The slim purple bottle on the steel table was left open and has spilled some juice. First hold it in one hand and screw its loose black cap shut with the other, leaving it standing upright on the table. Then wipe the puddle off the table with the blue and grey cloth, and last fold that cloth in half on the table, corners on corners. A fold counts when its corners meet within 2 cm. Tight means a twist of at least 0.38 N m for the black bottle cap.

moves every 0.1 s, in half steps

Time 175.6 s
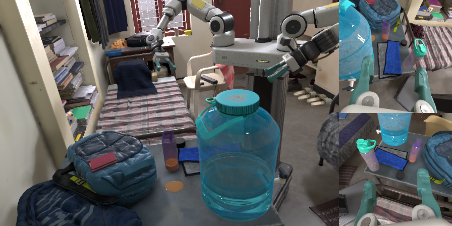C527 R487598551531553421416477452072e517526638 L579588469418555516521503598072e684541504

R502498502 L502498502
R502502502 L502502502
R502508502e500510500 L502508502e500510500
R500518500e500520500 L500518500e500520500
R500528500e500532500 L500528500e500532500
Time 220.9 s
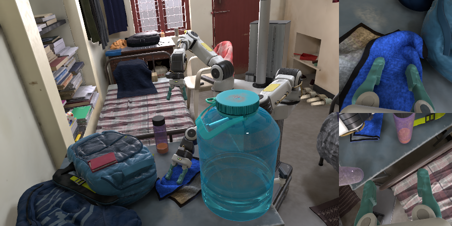C527 R494633537487585449403500525072e523583639 L483679444452556433419500558038e582632497

L492502460
L512500463
L526500470
L539500482
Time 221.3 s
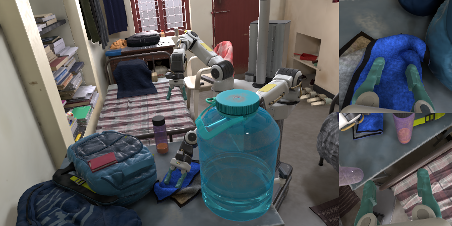C527 R494633537487585449403501525072e523583639 L482678437452556433419500558038e579633500

L544502491
L535502516
L524504535
L512504531
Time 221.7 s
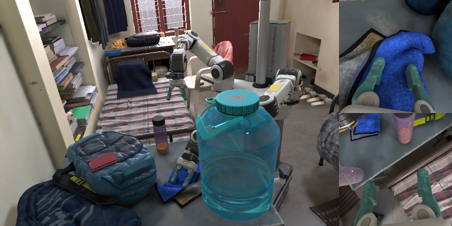C527 R494633537488585449403501525072e523583639 L489678439452556433419500558038e588630491

L505504516
hold
hold
hold
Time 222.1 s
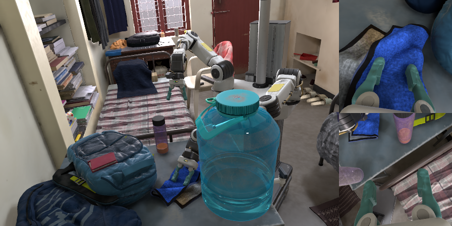C527 R494633537487585449403500525072e523583639 L489679440452556433419500558038e589630490

hold
hold
hold
L500502506
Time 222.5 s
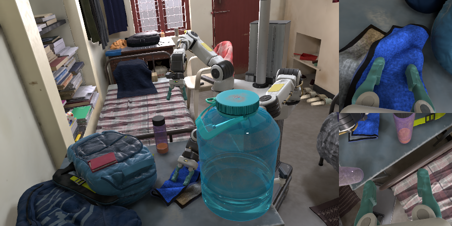C527 R494633537487585449403500525072e523583639 L489679440452556433419500558038e589630490

L499502522502502498500
L500502542504506496500
L502502562504510496500
L502502574504512498500
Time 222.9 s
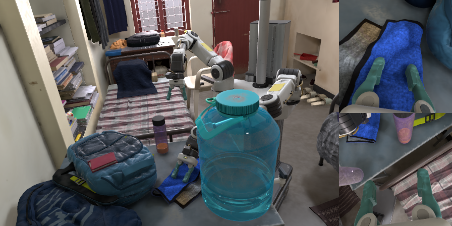C527 R494633537487585449403501525072e523583639 L489678447451557435421501561038e591629488

L503502580504518498500
L503502580504526498500
L504502572504534498500
L504502564504540498500
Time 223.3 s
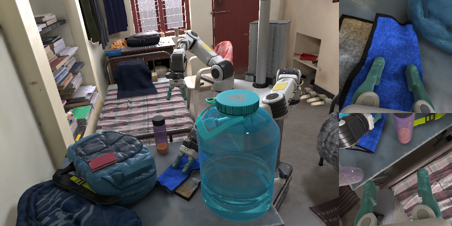C527 R494633537488585449403501525072e523583639 L490678461442559444431500572038e595627485

L503502554504542498500
L505502546504544498500
L504502540502544498500
L504502536502544496500
